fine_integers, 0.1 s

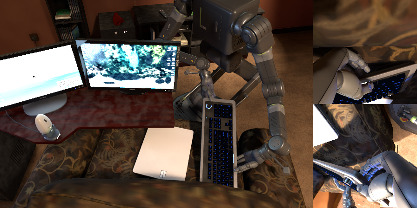R 197 202 668, 33 94 -1, -4 1 -100, 10, tips 16 34 124, 25 59 125, 7 58 125, -10 43 56, -22 42 51. L 314 538 558, 94 -22 -26, 31 22 93, 21, tips 15 -30 124, 22 -66 126, 4 -66 125, -12 -66 122, -27 -68 109. Camera 894 734 1515, -37 -58 -73, -84 54 1
19669,20191,66822,-15546,3002,-2346,959,1574,3410,12394,2460,5887,12466,667,5849,12538,-992,4284,5618,-2207,4217,5078,31409,53801,55758,12978,13836,7328,2114,1494,-2959,12408,2169,-6554,12552,394,-6592,12536,-1191,-6637,12198,-2740,-6753,10918

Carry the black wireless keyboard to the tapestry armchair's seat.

19664,20195,66943,-15446,2974,-2408,47,1460,6736,10714,2120,4308,11779,502,3827,11430,-1001,4305,5610,-2176,4223,5080,31175,53642,55518,12990,13767,7258,2210,1529,-2802,12409,2069,-6554,12552,397,-6562,12545,-1188,-6655,12196,-2746,-6814,10915
